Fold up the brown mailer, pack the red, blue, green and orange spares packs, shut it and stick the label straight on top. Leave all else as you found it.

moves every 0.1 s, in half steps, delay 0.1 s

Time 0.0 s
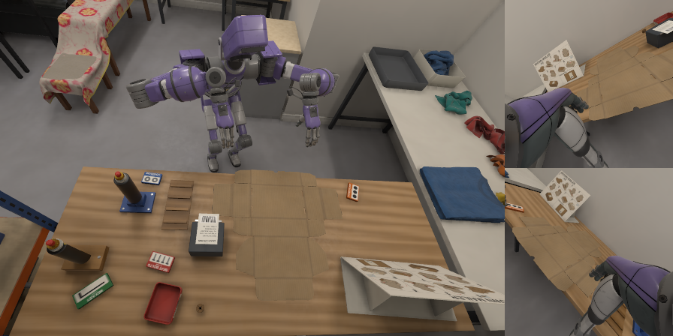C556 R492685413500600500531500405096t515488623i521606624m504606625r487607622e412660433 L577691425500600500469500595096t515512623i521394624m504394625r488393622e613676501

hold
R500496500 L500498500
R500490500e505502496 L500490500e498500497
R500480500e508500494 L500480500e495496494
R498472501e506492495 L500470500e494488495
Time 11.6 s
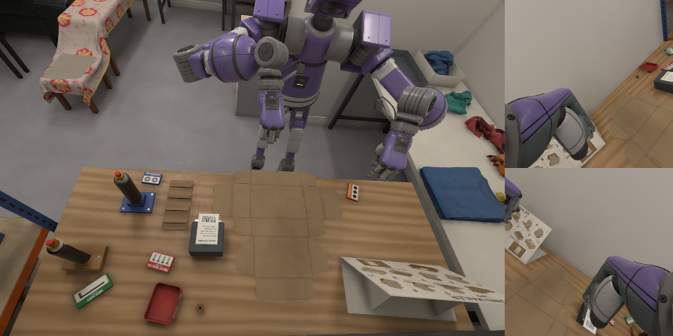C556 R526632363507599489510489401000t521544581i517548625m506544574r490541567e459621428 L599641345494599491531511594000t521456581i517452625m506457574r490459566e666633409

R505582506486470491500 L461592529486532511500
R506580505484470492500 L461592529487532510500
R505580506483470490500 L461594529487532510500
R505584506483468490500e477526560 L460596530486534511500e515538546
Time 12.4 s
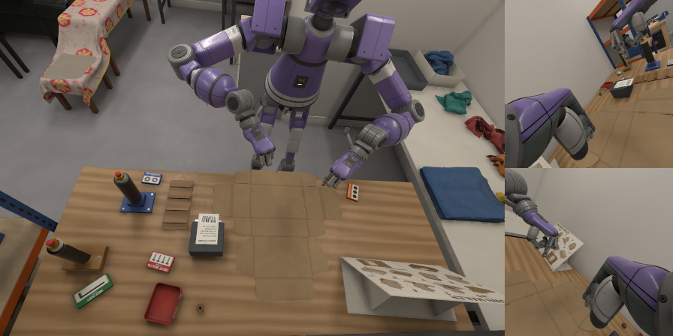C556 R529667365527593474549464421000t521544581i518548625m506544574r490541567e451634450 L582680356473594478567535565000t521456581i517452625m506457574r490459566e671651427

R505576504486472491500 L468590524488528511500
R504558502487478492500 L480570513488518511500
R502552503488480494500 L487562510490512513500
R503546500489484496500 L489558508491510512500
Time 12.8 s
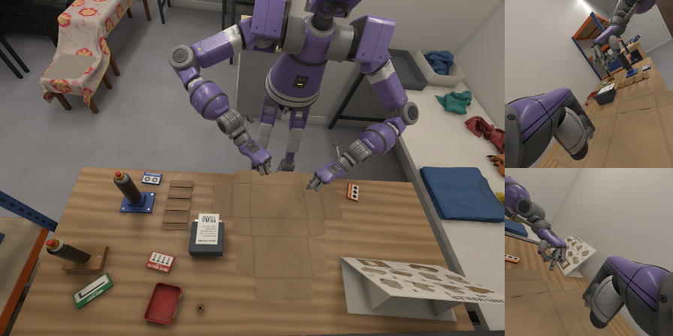C556 R530681365537588471561453435000t521544581i518548625m506544574r490541567e452636450 L575697361462589476574545549000t521456581i517452625m506457574r490459566e670654428

R502536499493488498500 L495544504493506510500
R503528500495488496500 L496536501493502508500e501458454
R501524502495490496500 L503532498495500506500e494440442
R501524502493490498500 L506532498495502506500e490454450
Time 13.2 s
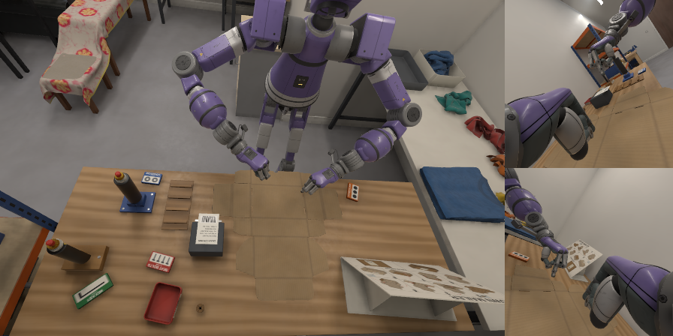C556 R531689365543586471565449444000t521544581i518548625m506544574r490541567e455644452 L573706361455585472572553544000t521456581i517452625m506457574r490459566e669646420

R501522502494490499500 L506532501496502508500e487482472
R502524503496490498500 L501536504498502507500e485504486
R503536498493488498500 L500524503496502505500e488508494
R502566493489482496500 Le493506498
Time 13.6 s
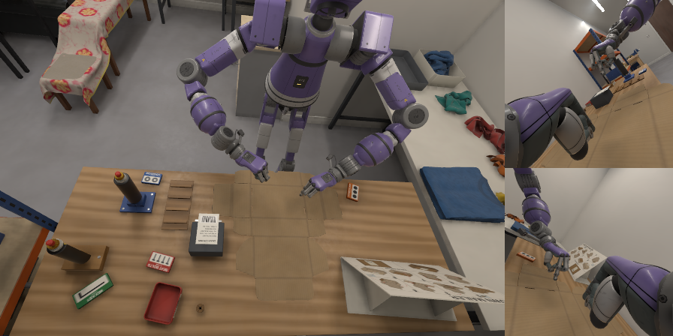C556 R531693366545584471567446449000t521544581i518548625m506544574r490541567e457649453 L574712361450582470570558542000t521456581i517452625m506457574r490459566e667644416

R502584486491482494500
R502594476495490496500 L500500500
R502574476
R503538488
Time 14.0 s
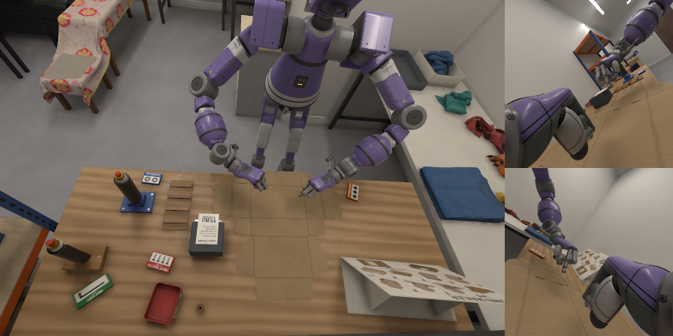C556 R532711362552581471570441460000t521544581i518548625m506544574r490541567e471665449 L574714361450581470570559541000t521456581i517452625m506457574r490459566e666645416

hold
hold
hold
hold
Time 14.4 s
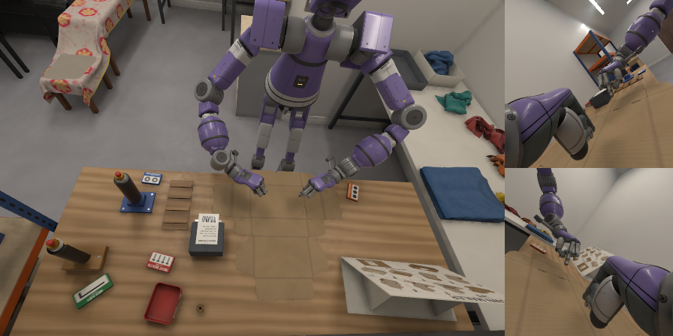C556 R532713361551581471570441460000t521544581i518548625m506544574r490541567e472666449 L574713361450581470570559541000t521456581i517452625m506457574r490459566e666645416

hold
L497500500
L492502496
L486504491498498497500
L480504487496496495500
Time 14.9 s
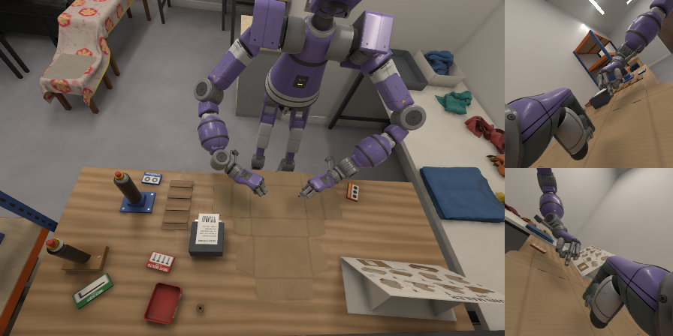C556 R532713361551581471570441460000t521544581i518548625m506544574r490541567e472666449 L573714360450581469570559541000t521456581i517452625m506457574r490459566e665646415

L478506487497496492500e486536515
L474506485497496492500
L475508486497496492500
L474510489500498493500
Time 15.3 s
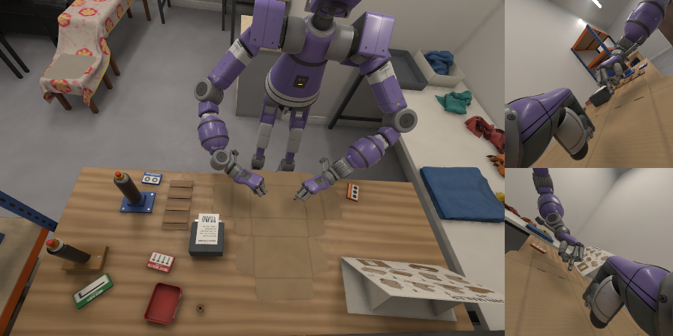C556 R532713361551581471570441460000t521544581i518548625m506544574r490541567e472666449 L568715357455583466572556541000t521456581i517452625m506457574r490459566e661655419

L481510492501498494500e475552531
L486510495502500496500e475556541
L496512501504500499500e475556546
L504510505506502501500e477552550
